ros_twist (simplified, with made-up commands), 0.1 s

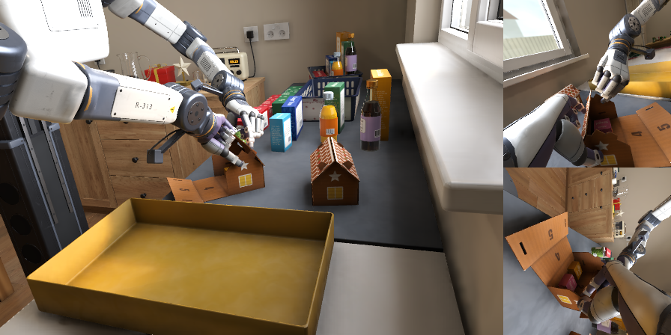R 438 15 81, 54 37 -75, -56 83 0, 0, tips 16 32 124, 18 43 123, 7 45 63, -10 43 56, -22 42 51. L 424 105 75, 2 -52 -85, -72 58 -37, 52, tips 15 -1 124, 15 -93 125, 6 -44 74, -10 -40 66, -22 -39 60. Base. Camera 677 -716 369, -25 89 -38, 97 23 -9

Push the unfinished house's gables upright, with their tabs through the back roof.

right_twist: {linear: {x: 0.000, y: 0.000, z: -0.006}, angular: {x: 0.00, y: 0.00, z: 0.00}}
right_gripper: {position: 0.000}
right_thumb: {thumb_x: 0.000, thumb_y: 0.000, thumb_z: 0.000}
right_index: {index_x: 0.000, index_y: 0.000, index_z: 0.000}
right_middle: {middle_x: 0.000, middle_y: 0.000, middle_z: 0.000}
right_ring: {ring_x: 0.000, ring_y: 0.000, ring_z: 0.000}
right_little: {little_x: 0.000, little_y: 0.000, little_z: 0.000}
left_twist: {linear: {x: 0.005, y: -0.011, z: -0.005}, angular: {x: 0.00, y: 0.00, z: 0.00}}
left_gripper: {position: 0.037}
left_thumb: {thumb_x: 0.000, thumb_y: 0.000, thumb_z: 0.000}
left_index: {index_x: 0.000, index_y: 0.000, index_z: 0.000}
left_middle: {middle_x: 0.000, middle_y: 0.000, middle_z: 0.000}
left_ring: {ring_x: 0.000, ring_y: 0.000, ring_z: 0.000}
left_little: {little_x: 0.000, little_y: 0.000, little_z: 0.000}
cmd_vel: {linear: {x: 0.000, y: 0.000}, angular: {z: 0.00}}
